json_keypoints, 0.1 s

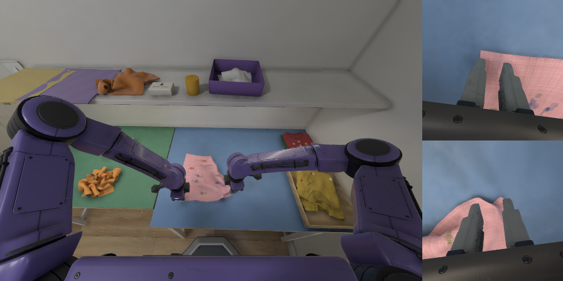R 384 -101 59, -1 -1 -100, -99 -14 1, 28. L 358 139 29, 0 0 -100, 100 3 0, 21. Base. Head 0 50. Camera 128 1 714, 64 0 -77, 0 -100 0
{"right": {"points": [385.1, -100.5, 179.4, 408.1, -97.7, 59.3, 360.6, -104.6, 59.6]}, "left": {"points": [358.3, 138.7, 149.4, 378.8, 139.1, 29.4, 337.6, 138.0, 29.4]}, "base": [0.0, 0.0, 0.000], "head": [0.000, 0.873]}

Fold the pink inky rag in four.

{"right": {"points": [385.1, -94.8, 176.7, 408.6, -91.1, 56.7, 361.1, -98.3, 56.8]}, "left": {"points": [358.5, 138.0, 147.9, 379.0, 138.4, 27.9, 337.9, 137.3, 27.9]}}
